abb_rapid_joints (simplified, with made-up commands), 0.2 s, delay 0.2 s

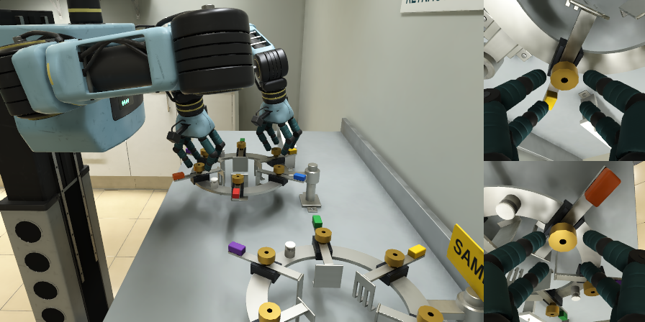R joints 100 19 -101 134 -99 69 140, 264 31 136, 10 22 -97, -92 39 0, 34, tips 18 -25 131, 19 25 131, -19 25 131, -19 -24 131. L joints 105 34 -110 109 -94 83 -144, 459 137 136, 15 18 -97, -79 62 0, 34, tips 18 25 131, 19 -25 131, -19 -25 131, -19 24 131. Torso joints 702. Base. Camera 382 -721 452, -3 92 -39, 100 3 0
T_ROB_R: MoveAbsJ [100.2,19.4,-100.9,134.5,-99.4,69.0,140.3], v10, fine, tool0;
T_ROB_R: g_MoveTo 34.3;
T_ROB_R: Set_thumb [18.1,-25.1,130.6];
T_ROB_R: Set_index [18.6,25.4,130.6];
T_ROB_R: Set_middle [-18.6,24.8,131.1];
T_ROB_R: Set_ring [-18.6,-24.4,131.1];
T_ROB_L: MoveAbsJ [104.8,34.3,-109.6,109.4,-93.5,83.2,-144.1], v10, fine, tool0;
T_ROB_L: g_MoveTo 34.1;
T_ROB_L: Set_thumb [18.3,25.3,130.8];
T_ROB_L: Set_index [18.6,-25.0,130.7];
T_ROB_L: Set_middle [-18.6,-24.6,131.1];
T_ROB_L: Set_ring [-18.6,24.5,131.2];
Set_torso [702.4];
Set_base [0.0,0.0,0.0];

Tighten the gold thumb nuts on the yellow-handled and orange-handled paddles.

T_ROB_R: MoveAbsJ [97.0,21.5,-99.4,129.5,-86.8,67.1,79.0], v100, fine, tool0;
T_ROB_R: g_MoveTo 34.0;
T_ROB_R: Set_thumb [18.2,-24.9,130.6];
T_ROB_R: Set_index [18.6,25.0,130.6];
T_ROB_R: Set_middle [-18.6,24.3,131.2];
T_ROB_R: Set_ring [-18.6,-24.3,130.7];
T_ROB_L: MoveAbsJ [103.1,30.4,-108.8,100.1,-81.5,90.0,-91.3], v200, fine, tool0;
T_ROB_L: g_MoveTo 34.4;
T_ROB_L: Set_thumb [18.2,25.2,130.8];
T_ROB_L: Set_index [18.6,-24.4,130.6];
T_ROB_L: Set_middle [-18.6,-25.0,131.1];
T_ROB_L: Set_ring [-18.6,24.8,131.3];
Set_torso [704.4];
